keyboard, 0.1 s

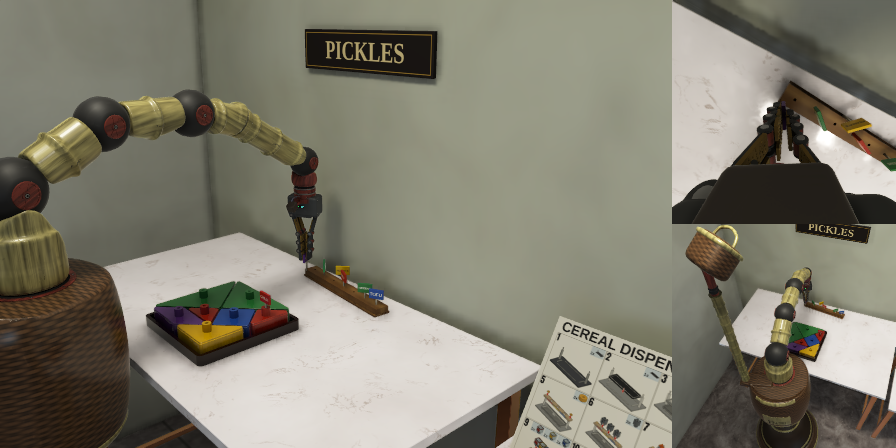R -97 679 1813, 0 100 1, 93 1 -37, 5. Base. Camera 757, 0 31 95, 100 1 0

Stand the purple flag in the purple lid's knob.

> a3 r19 s4 e3 x5
